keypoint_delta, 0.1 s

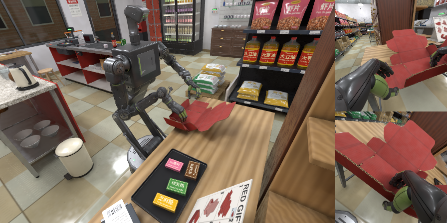R 37 659 895, 3 100 8, 90 1 -43, 53, tips 15 13 124, 21 80 125, 4 81 124, -12 81 122, -28 83 109. L 158 623 1105, -18 79 -59, -81 22 54, 40, tips 15 -19 125, 21 -74 125, 4 -74 126, -12 -75 122, -28 -77 109. Base. Camera 1477, -4 56 83, 100 7 0

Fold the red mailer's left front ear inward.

R521505491464481519454507524t500500500i500500500m500500501r500500500l500500500 L500500500497502502504500497t500500500i500499500m500500500r500500500l500500499 B500500500
